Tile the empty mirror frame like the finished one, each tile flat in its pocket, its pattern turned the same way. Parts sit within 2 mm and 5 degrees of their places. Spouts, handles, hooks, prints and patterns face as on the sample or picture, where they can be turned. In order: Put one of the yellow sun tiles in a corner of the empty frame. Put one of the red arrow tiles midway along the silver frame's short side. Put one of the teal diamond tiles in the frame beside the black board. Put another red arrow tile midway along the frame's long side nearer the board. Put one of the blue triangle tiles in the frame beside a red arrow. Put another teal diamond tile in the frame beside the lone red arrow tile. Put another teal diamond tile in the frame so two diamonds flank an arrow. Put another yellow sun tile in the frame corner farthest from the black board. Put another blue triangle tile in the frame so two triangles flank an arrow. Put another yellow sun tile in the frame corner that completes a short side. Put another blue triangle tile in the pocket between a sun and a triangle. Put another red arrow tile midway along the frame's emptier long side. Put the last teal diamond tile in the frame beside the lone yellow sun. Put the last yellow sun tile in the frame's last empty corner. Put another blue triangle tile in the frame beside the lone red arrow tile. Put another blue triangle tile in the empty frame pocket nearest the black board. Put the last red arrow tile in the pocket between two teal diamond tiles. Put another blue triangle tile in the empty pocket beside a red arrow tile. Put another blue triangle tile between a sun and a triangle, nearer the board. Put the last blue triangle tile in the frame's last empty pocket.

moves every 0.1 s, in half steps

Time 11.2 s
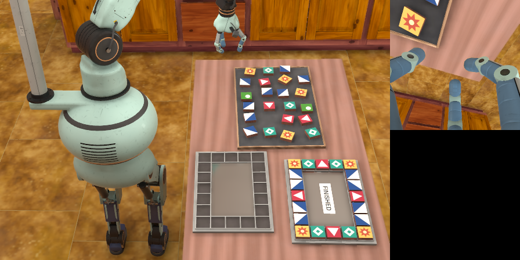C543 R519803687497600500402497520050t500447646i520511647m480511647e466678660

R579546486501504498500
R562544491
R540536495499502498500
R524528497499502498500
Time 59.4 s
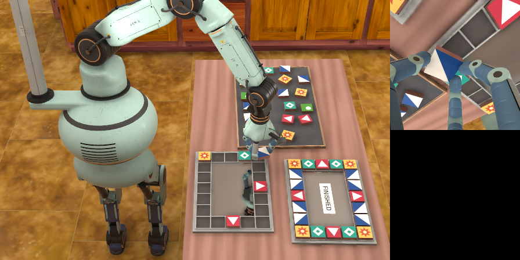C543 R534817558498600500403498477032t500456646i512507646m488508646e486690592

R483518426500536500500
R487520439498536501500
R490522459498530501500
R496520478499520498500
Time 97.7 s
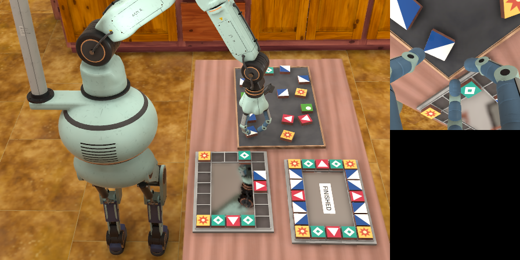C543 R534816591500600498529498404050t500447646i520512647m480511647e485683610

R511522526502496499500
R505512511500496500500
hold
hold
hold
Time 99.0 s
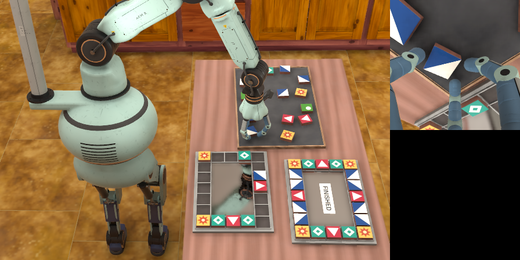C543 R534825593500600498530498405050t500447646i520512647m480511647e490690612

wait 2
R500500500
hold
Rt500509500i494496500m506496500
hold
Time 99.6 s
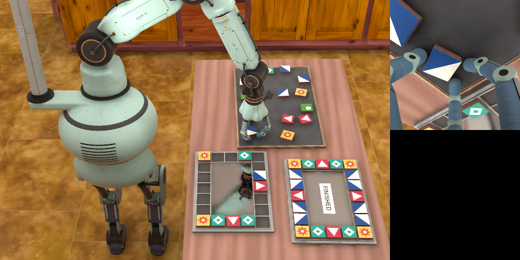C543 R534826593500600498530498405042t500452647i517510647m483510647e490690612

Rt500507500
Rt500503500
Rt500505500i497498499m504498499
Rt500507500i496498499m505498498
Rt500508499i495497498m506497497
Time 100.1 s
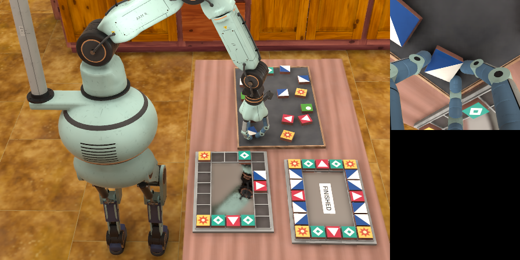C543 R534826593500600498530498405035t500456647i514509647m487509647e490690612

Rt500508499i495496498m505496497
Rt500508499i496494498m503494497
Ri498494498m501493498
hold
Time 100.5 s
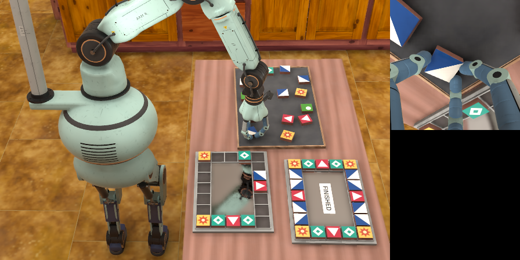C543 R534826593500600498530498405032t500456647i512508647m488508646e490690612

hold
R500484500
R500470500500498500500
R500464494500492500500
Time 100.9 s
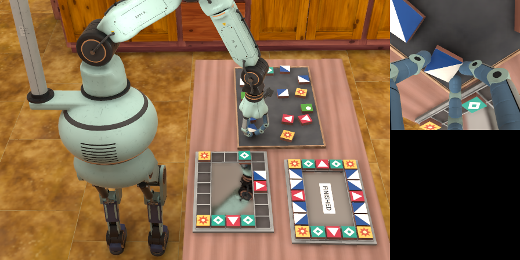C543 R534822593501600498531498405032t500456647i512508646m488508646e489688612

R501466483500484500500
R503470466500474500500
R504472447500468500500
R505476430500464500500
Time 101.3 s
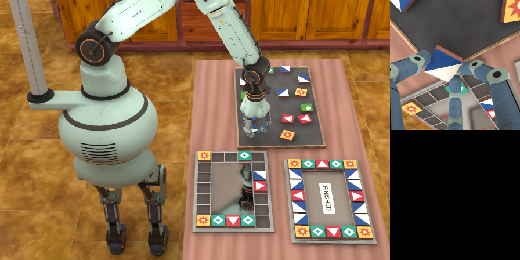C543 R535815584501600498550498413032t500456647i512508646m488508646e485684608

R505482422500464500500
R506488419500464500500
R506494417500464500500
R506498417500464500500
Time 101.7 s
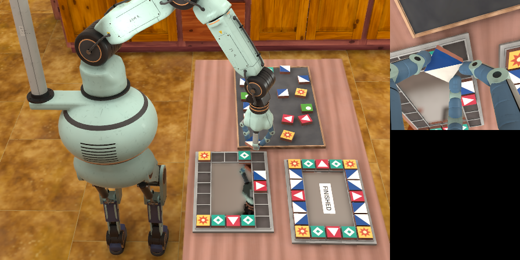C543 R536813566502600499572498430032t500456647i512508646m488508646e484686597

R506500417498464501500
R506502417498464501500
R506504417500464500500
R506506417500464500500
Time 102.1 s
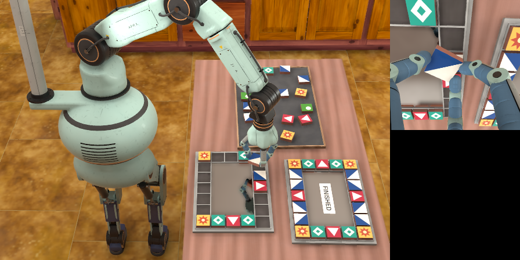C543 R537814548501600500588499452032t500456647i512508646m488508646e484691586

R506510417500464500500
R506514419498464499500
R505518422498464499500
R504522434500464500500
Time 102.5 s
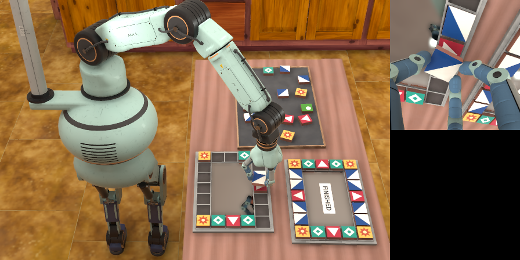C543 R538817530502600500598498478032t500456647i512508646m488508646e485699575

R504524449500464500500
R503524468498472499500
R501520483498480499500
R500510494500490500500
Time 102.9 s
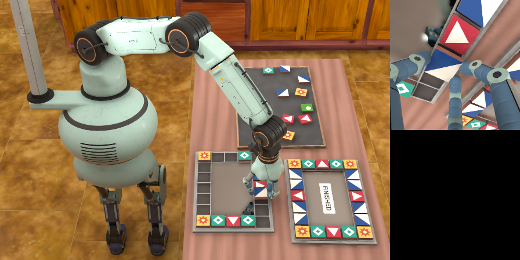C543 R539822524502600500600498497032t500456647i512508646m488508646e485706570

hold
hold
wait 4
R501500502
hold
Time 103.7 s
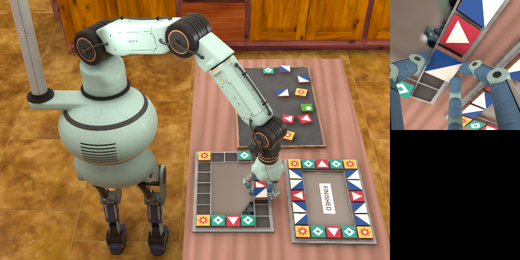C543 R539822524502600500600498497032t500456647i512508646m488508646e485707570

hold
hold
R503508497500498500500
R505516495
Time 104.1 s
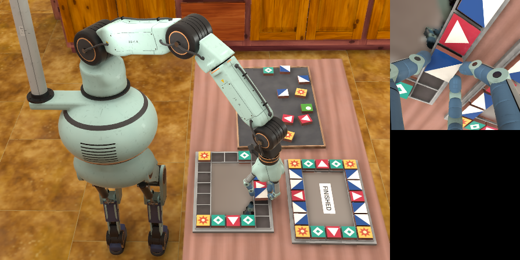C543 R539823524502600500600498498032t500456647i512508646m488508646e485708570

R503516497
R501512498
R500508500
R498506501
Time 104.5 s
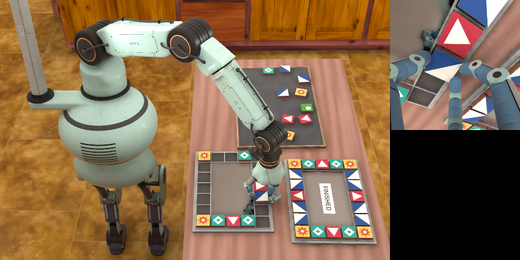C543 R540826524502600500600498498032t500456647i512508646m488508646e486710569

hold
hold
hold
Rt500486500i509505500m491505500
Rt500477498i508504499m492504499
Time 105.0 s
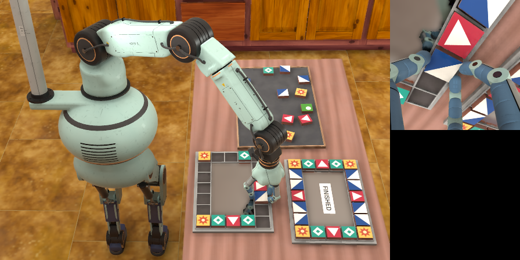C543 R540826524502600500600498498035t500454647i513508646m487508646e486710569

Rt500474497i508505499m492505499
Rt500496499i504503500m496503500
Rt500510501i501500501m499501501
Rt500514501
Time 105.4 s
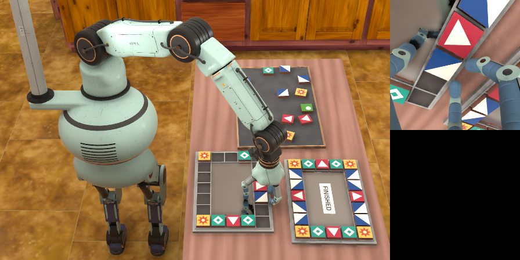C543 R540826524502600500600498498057t500439646i520513646m479512645e486710569

Rm501499501
Rt500504500
hold
hold
hold
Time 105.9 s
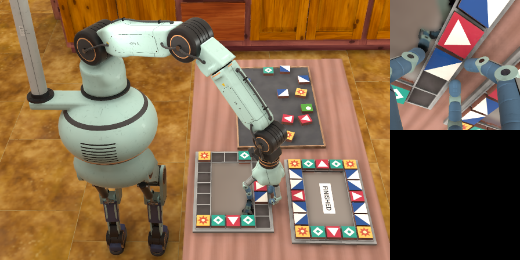C543 R540826524502600500600498498050t500447647i520512646m480512646e486710569

R500488500
R502474501
R504464507500502500500
R506460515500506500500
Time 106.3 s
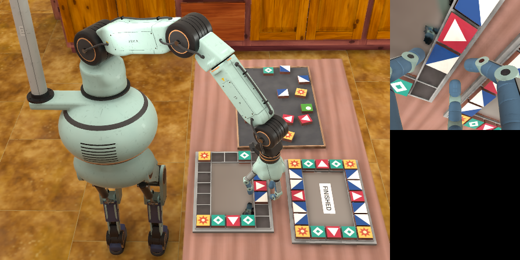C543 R540820525502600500600498497050t500447647i520512646m480512646e485707570

R514460535500510500500
R524462556500512500500
R533468574500512500500
R537474585500512500500
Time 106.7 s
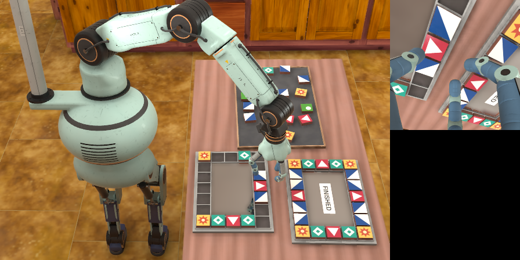C543 R546812538502600499599498488050t500447647i520512646m480512646e486700578

R540482589500514500500
R540490589500514500500
R541496592502514499500
R540500590502512501500
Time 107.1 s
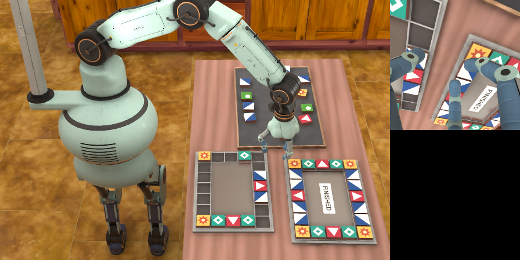C543 R555810558502600499597498478050t500447647i520512646m480512646e490697590

R540504590501512502500
R540508590500514500500
R540512589501514498500
R537518587502512499500
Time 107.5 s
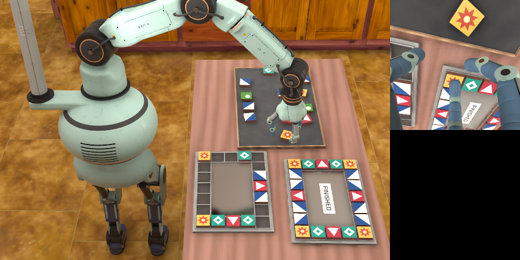C543 R564812577502600499595498468050t500447647i520512646m480512646e494700601

R531522574500512500500
R527524559500512500500
R519524536502510499500
R509522518502508499500
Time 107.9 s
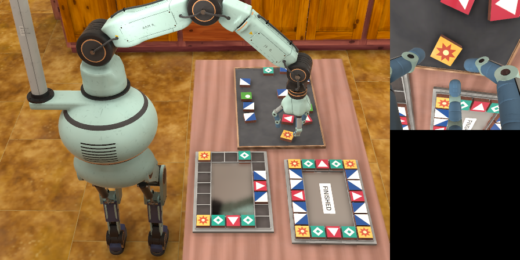C543 R569817588501600499592498460050t500447647i520512646m480512646e498705607

R502514508
hold
R500500500
hold
R500502500
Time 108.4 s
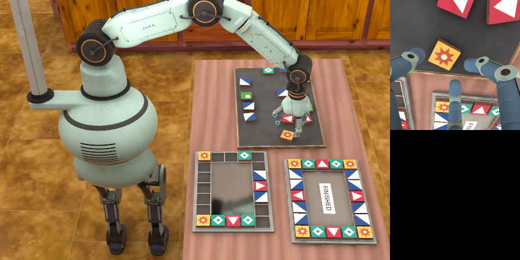C543 R569819589502600499591498459050t500447647i520512646m480512646e498707608

R502514499
R504526499
R501528498
R499526498
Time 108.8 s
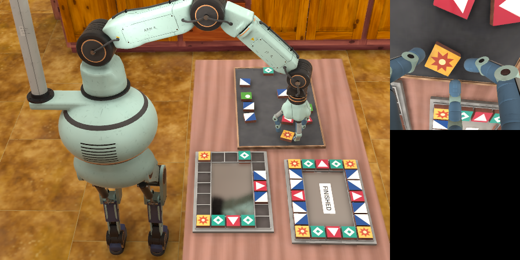C543 R569824589501600499591499459050t500447647i520512646m480512646e500710607

R500518500
R500512500
R500508500
hold
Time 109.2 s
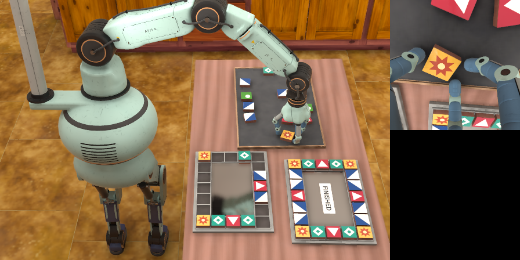C543 R569826589502600499591498459050t500447647i520512646m480512646e500712607

hold
hold
Rt500510500i494496500m507496500
hold
Rt500507500m505497500
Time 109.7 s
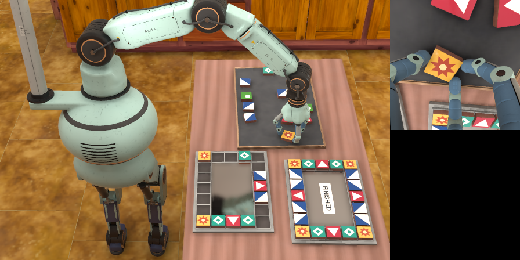C543 R569826589502600499591498459037t500455647i515509647m485509647e500712607

Rt500503500
Rt500505500i496498500m502498500
Rt500506499i495497499m503497499
Rt500507499i495496499m504496499
Rt500508498i496495498m505495498
Ri497494498m504494498
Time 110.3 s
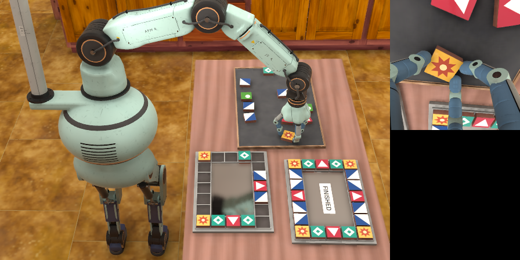C543 R569826589502600499591498459033t500456647i512508647m487508647e500712607

Rt500509498i498493497m504494497
hold
hold
R500484500
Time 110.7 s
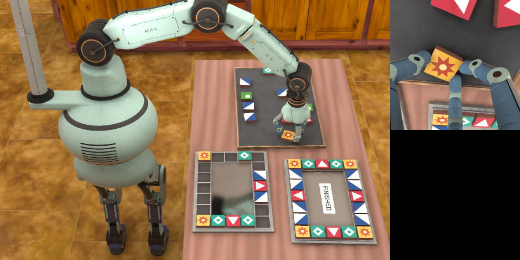C543 R569826589502600499591498459033t500456646i513507647m488508647e500712607

R499468498500502500500
R495462489500508500500
R491464476500514500500
R483470455500520500500
